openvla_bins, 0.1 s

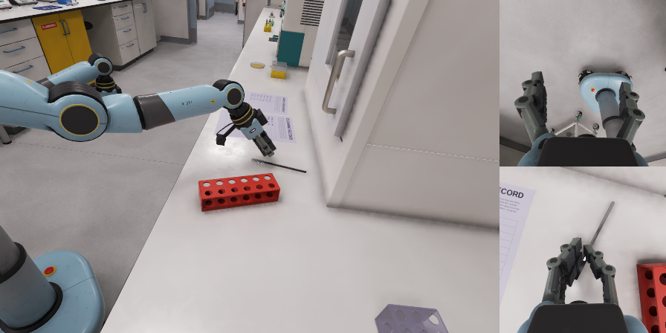R 61 -44 779, 51 59 63, 24 60 -76, 3. L -562 -189 1066, -9 79 61, 63 52 -58, 104. Camera 1373, 9 -79 -61

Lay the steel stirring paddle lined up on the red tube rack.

124 131 132 129 129 129 16 128 128 128 128 128 128 255
